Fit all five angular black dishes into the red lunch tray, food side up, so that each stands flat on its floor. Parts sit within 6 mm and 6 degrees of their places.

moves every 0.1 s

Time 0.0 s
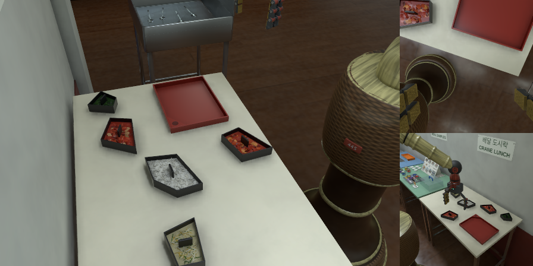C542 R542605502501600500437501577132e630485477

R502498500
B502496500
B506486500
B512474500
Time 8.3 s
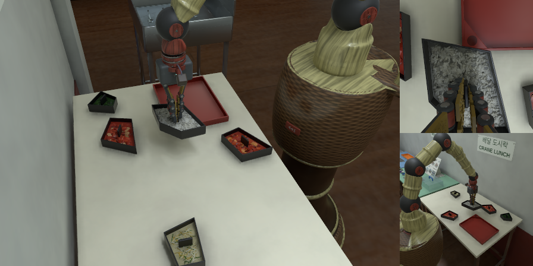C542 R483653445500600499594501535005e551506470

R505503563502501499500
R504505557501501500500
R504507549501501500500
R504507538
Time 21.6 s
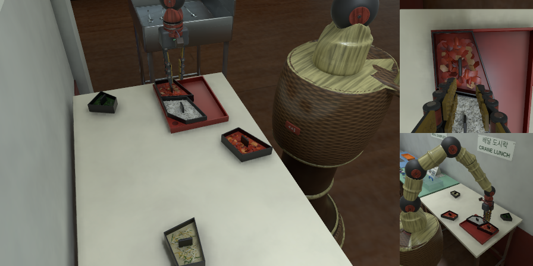C542 R479657500499600500594501535029e547509497

R535493461500496500500
R539497457500496499500
R540499455500496499500
R539499455499496500500
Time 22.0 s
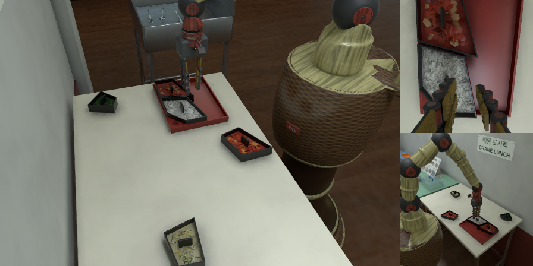C542 R495656482499600501591501541029e557502488

R540499455499496500500
R541499455499496499500
R540499454499496499500
R540500454499496499500
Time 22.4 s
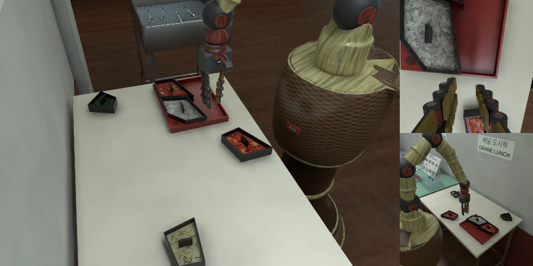C542 R513656463499600501589500546029e567498479

R540501454499495499500
R539502455499495499500
R536504459498496499500
R532506465498497500500
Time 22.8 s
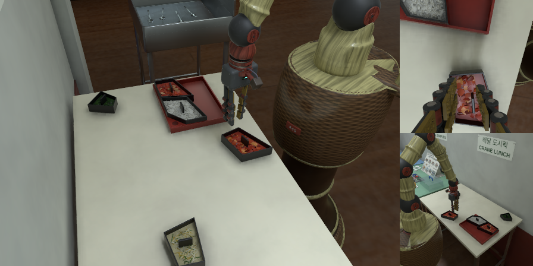C542 R529658445499600501585500552029e574497470

R525506473499498500500
R518505480499498499500
R510504487
R505503493
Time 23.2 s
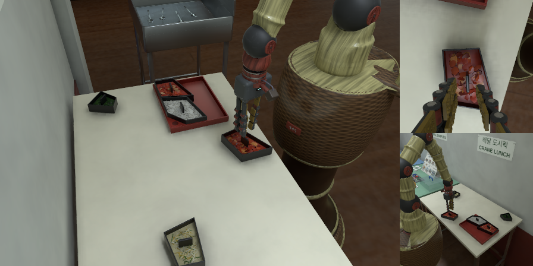C542 R537660437499600501584500554029e577498465

hold
R501499501
hold
hold
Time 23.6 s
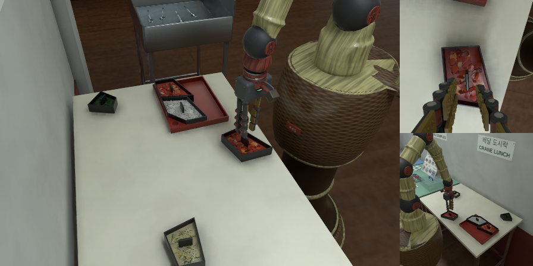C542 R537661437500600500584500554029e577498464

hold
hold
hold
R500499502
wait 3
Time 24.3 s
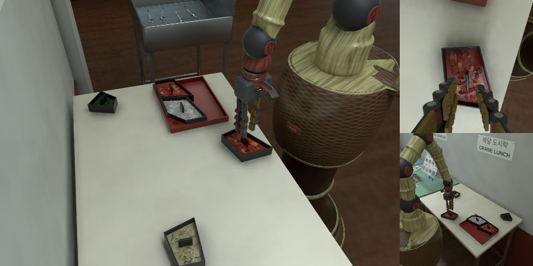C542 R537661437500600500584500554029e576498464

R500505502
R500512504
R501518504
R500519502499499500500
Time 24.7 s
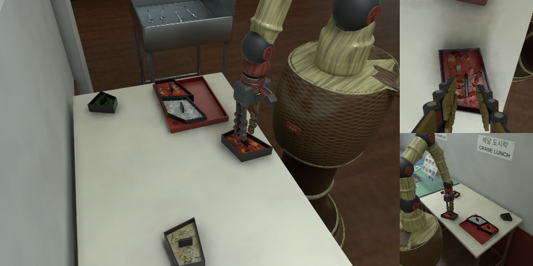C542 R537666438500600500584500554029e573501462

R500518501
R501516501499500500471
R501511501
R501506502
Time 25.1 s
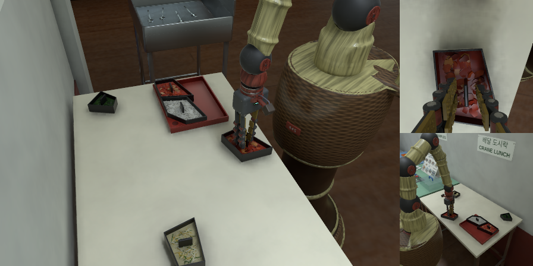C542 R537673438500600500584500555029e567506459

hold
hold
hold
R500499500
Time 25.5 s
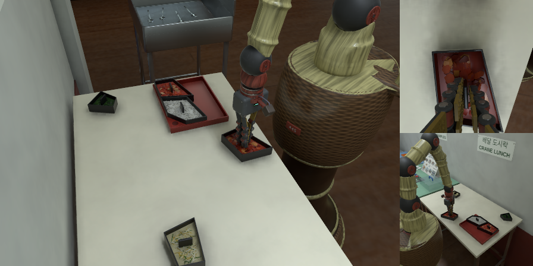C542 R537674438500600499584500554006e567507459

hold
hold
R500493501
R501485501
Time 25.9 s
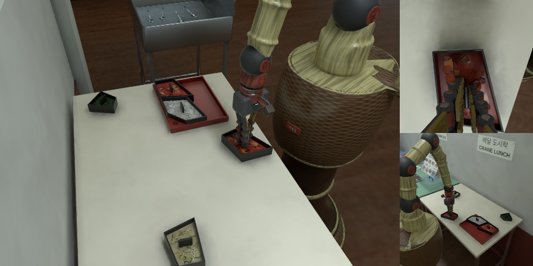C542 R537673438500600499584500555005e568506460

R501474501
R501466502500499500500
R498463505501494500500
R496466509501488500500
